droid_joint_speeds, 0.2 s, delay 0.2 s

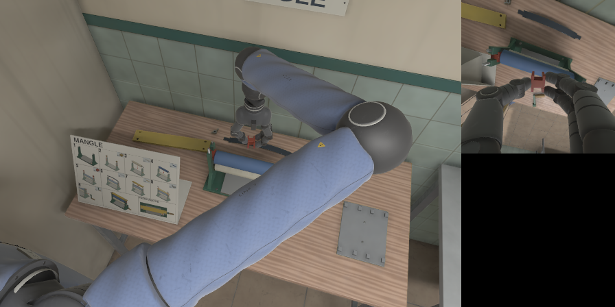R joints 110 42 -126 102 -65 10 -141, 775 -309 1104, 0 2 -100, 32 -95 -2, 22, tips 0 -23 176, 15 21 178, -15 21 178. Torso joints 900. Base. Camera 104 -502 2125, 49 20 -85, 34 -94 -2

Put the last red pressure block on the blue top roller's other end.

[0.14, 0.25, -0.17, -0.14, -0.03, 0.08, 0.00, 0.95, 0.000, 0.000, 0.000, 0.000, 0.000, 0.000, 0.000, 0.000, 0.000, -0.007, 0.000, 0.000, 0.00]
